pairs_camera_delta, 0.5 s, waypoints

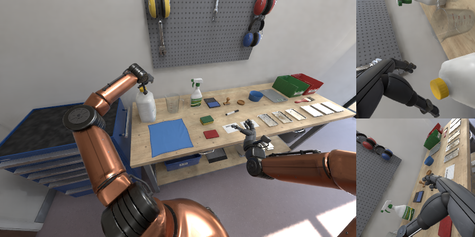R 290 15 564, -49 -72 49, 80 -16 58, 81, tips 12 -31 89, 18 110 90, 3 111 91, -11 111 87. L -214 -225 779, -52 18 83, -66 53 -53, 81, tips 13 11 103, 20 -89 104, 5 -89 105, -9 -33 56. Camera 697, 0 -71 -70

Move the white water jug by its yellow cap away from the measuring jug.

R: position x=+0 y=+0 z=+0 thumb thumb_x=+0 thumb_y=+0 thumb_z=-1 index index_x=+0 index_y=+0 index_z=+0 middle middle_x=+0 middle_y=-1 middle_z=-1 ring ring_x=+0 ring_y=+0 ring_z=+0 | L: position x=-6 y=+6 z=+6 rotation rx=+0.0 ry=+0.0 rz=+0.1 grip=-5 thumb thumb_x=+0 thumb_y=-5 thumb_z=+1 index index_x=+0 index_y=+8 index_z=+1 middle middle_x=+0 middle_y=+5 middle_z=+0 ring ring_x=+0 ring_y=+0 ring_z=+0
